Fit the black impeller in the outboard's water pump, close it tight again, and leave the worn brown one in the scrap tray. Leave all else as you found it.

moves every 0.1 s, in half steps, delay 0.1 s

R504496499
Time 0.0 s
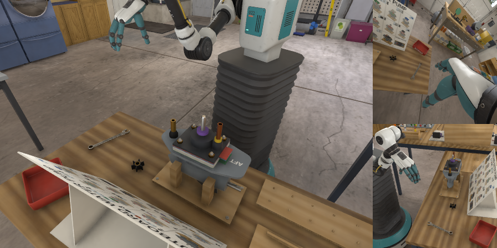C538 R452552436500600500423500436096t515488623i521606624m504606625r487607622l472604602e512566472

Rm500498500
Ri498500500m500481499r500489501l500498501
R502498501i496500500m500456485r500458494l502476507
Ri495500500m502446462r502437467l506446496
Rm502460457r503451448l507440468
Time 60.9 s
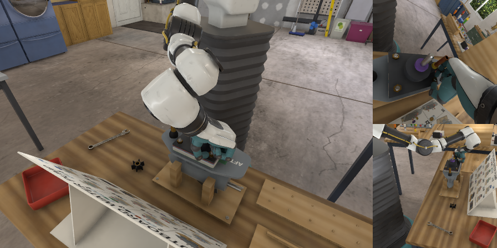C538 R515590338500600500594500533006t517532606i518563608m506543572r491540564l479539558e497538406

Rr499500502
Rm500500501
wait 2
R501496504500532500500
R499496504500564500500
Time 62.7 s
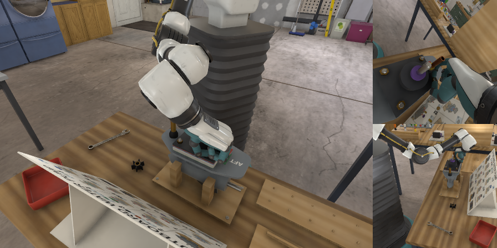C538 R515590338500600500599500513000t516536605i524558607m506543570r490540562l479540556e491543410

R502496505500454500500t501500500i497499499m500500501r500500501l500500501
R501498503500496500500t501497501i502502500m500500502r500500502
R499498504500542500500t501496502i501504500
R496498505500572500500
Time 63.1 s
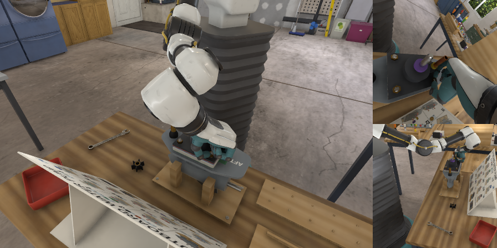C538 R515591338500600500597500523004t517533606i522561608m506543571r490540563l478540557e494541408

R498494506500592500500t500499500
R501494504500602500500i498501500m500500503r500500503l501499503
R503494503498584499500t500506499i497496500
R503496503499552497500t500505500
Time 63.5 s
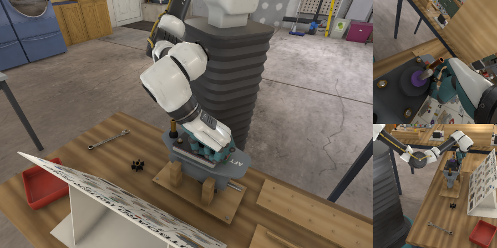C538 R514590338499600500593501464005t518533606i520562608m506543573r490540566l479539559e480551422

Ri498500500
R500498500500502500500t500501498i499497498
R502498501500472500500t501507495i501492495m500500498r500501498l500501498
R502498501500434500500t502512493i503487493m500500497r500500497l501500497
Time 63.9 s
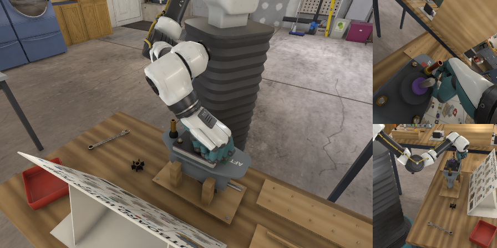C538 R515590338500600500592500461002t518535605i518560607m506543573r490540566l479539559e479551423

R504496501500408500500t501509495i502490495m500500497r500500497l501500497
R504496501500402500500t501504498i500494498m500500497r500500497l501500497
R503496503500410500500t501504498
R503496503500436500500t500502499i501498499m500500499r500501500l500500501
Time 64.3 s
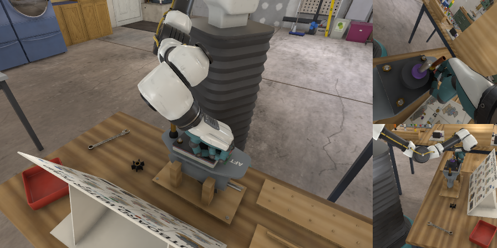C538 R515590338500600500598500519001t518535605i518559607m507543569r490540562l479539555e492542409

R502496505t499500500i501500500m500500502r500500502
R501496504499516502500t499497501i501503500
R497496503499556502500
R496496505499582502500i501502500
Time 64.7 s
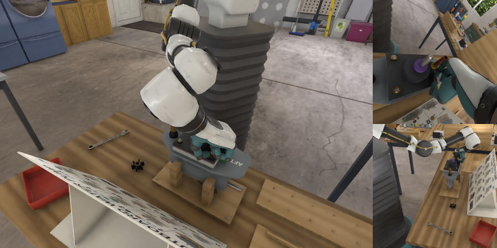C538 R515590338499600500598501518005t517533606i520562607m507543571r490540564l479539557e492542409

R498496506500596500500t500499500i500501500m500500501r500500501l500500501
R502496505499598497500t501505500i499496500m500500503r500500502l500500503
R503496503499572497500r500500502
R503496503499538497500i498501500
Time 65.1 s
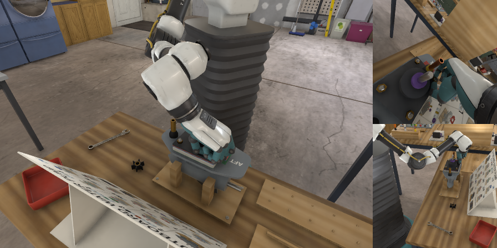C538 R515590338499600500594500465003t517534606i519561608m506543573r490540565l479539559e481550420

R502496501t501501499i500498499
R502498501500494500500t501507495i501492495m500500498r500501498l500500498
R502498501502458501500t501512492i502486493m500500497r500500497
R502498501501422503500m500500497r500500497l501500497
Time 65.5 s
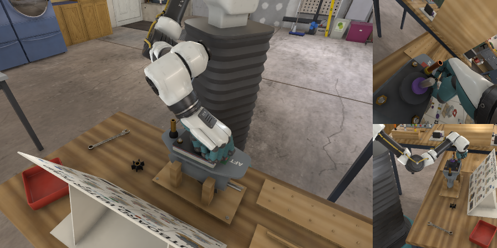C538 R515590338500600500593500464002t518535606i518560607m507543572r490540564l479539558e480551422

R502498501500404500500t501510495i502490496m500500497r500500497l501501497
R504498501500402500500t501511494i502489495m500500497r500500497
R503498503500416500500t500508496i501492496m500500499r500500499l500500499
R503496503500446500500t500502499i501498499m500500501r500500501l500499501
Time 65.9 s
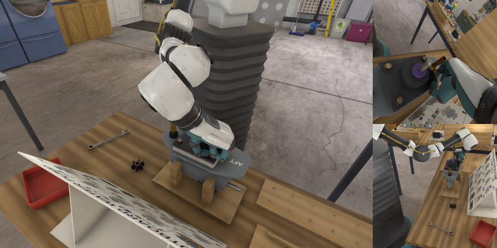C538 R515590338500600500597500523002t518535606i518560607m507543569r490540561l479540555e494541408

R501498503500486500500t500498500i500501500m500500502r500500502
R499498502500532500500t500497500i500503500
R497498503500566500500l500500501
R498496506500588500500
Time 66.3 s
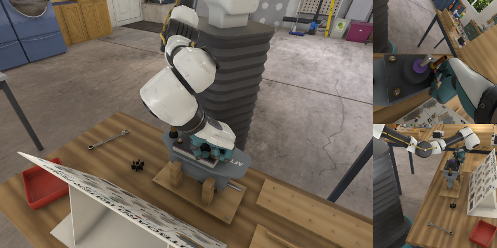C538 R515591338500600500599500512006t518532606i518562607m507543571r491540563l479539557e491543411

R500494506500600500500m500500501r500500501l500500501
R502494507498590499500t499505501i500496501m500500503r500500503l500500502
R502494505499558497500
R504496501501524498500i500495500
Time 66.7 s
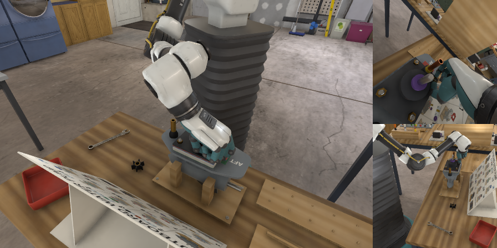C538 R515590339500600500591500459002t517535607i518561608m507543573r491540565l479539559e479552424

R502498501500504500500t501500498i501498498
R502498501500480500500t502506495i502493495m500500498r499500498l500500499
R502498501500442500500t502512492i502488493m500500497r500500497l501500497
R502498501500412500500t501514492i502486492m500500497r500500497
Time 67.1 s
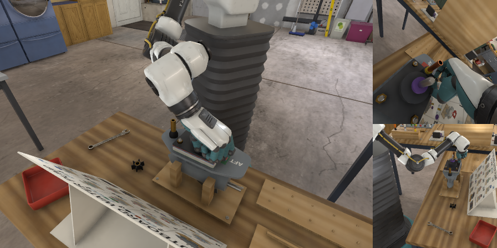C538 R515590338500600500595500470001t518535605i518560607m507543572r490540564l479539558e480550421

R503496503500402500500t501513493m500500497r500500497l501501497
R503496503500406500500t501513494m500500497l500500498
R504496506500430500500t500506497i499492496m500500499l500500499
R502496505500462500500t500499500i497500500m500500502r500500502l500500501
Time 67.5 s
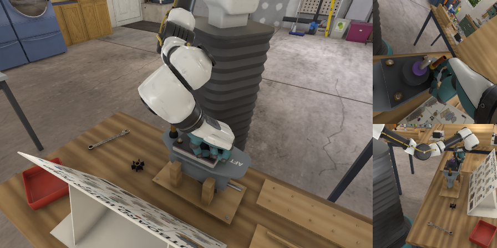C538 R515590338500600500597500523000t519536605i522559608m507543569r490540561l479540555e492542410

Rt500497501i498503500r500500502l500500502
R501496504t500497500i499504500
hold
Rm500500501
